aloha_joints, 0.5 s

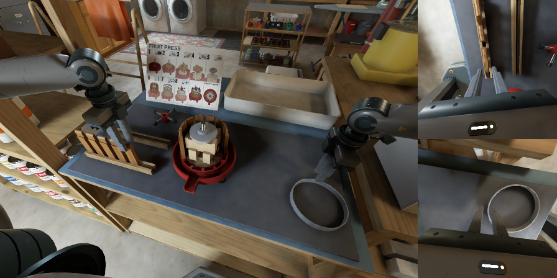R joints 101 45 -114 112 -89 72 -24, 559 -245 60, 1 0 -100, -100 1 -1, 24. L joints 110 76 -107 129 95 -89 -38, 436 404 144, 0 -1 -100, 100 0 0, 29. Torso joints 657. Base. Head 17 46. Camera 132 24 583, 66 20 -72, 29 -96 0
[1.912, 1.330, -1.861, 2.243, 1.660, -1.549, -0.672, 0.22, 1.763, 0.793, -1.982, 1.962, -1.557, 1.262, -0.425, 0.19, 0.657, 0.000, 0.000, 0.000, 0.290, 0.802]

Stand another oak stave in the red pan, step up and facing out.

[1.911, 1.333, -1.861, 2.248, 1.656, -1.548, -0.671, 0.00, 1.763, 0.793, -1.982, 1.961, -1.557, 1.262, -0.425, 0.19, 0.657, 0.000, 0.000, 0.000, 0.289, 0.802]
